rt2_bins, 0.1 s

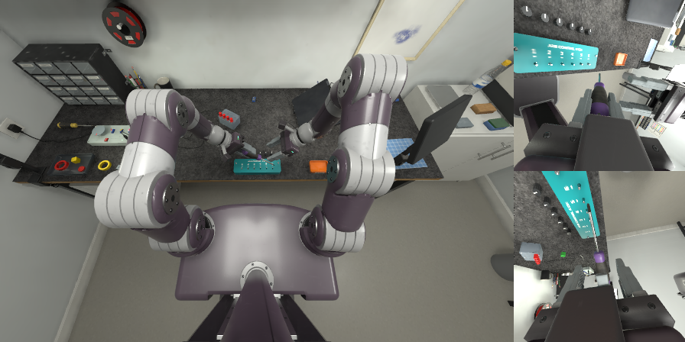R 397 -59 230, 1 69 -72, -100 0 -1, 60. L 401 30 217, 1 -71 -71, 1 -71 71, 29. Base. Head 0 64. Camera 3 0 855, 44 0 -90, 0 -100 0

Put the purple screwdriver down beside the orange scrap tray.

0 128 135 122 128 128 127 93 128 128 128 128 128 128 254 128 128 128 128 128
